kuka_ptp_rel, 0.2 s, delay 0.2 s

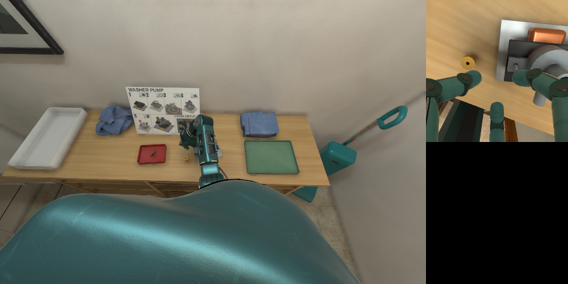R joints -32 22 79 39 -91 106, 412 293 122, 0 0 -100, 35 -94 0, 45, tips 0 -31 153, 27 15 153, -27 15 152. Torso joints 826. Base. Camera 91 28 885, 46 21 -87, 41 -91 0

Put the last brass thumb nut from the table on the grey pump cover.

PTP_REL {A1 -1.65, A2 1.31, A3 -4.36, A4 0.13, A5 -1.82, A6 -7.00}
GRIP(44.8)
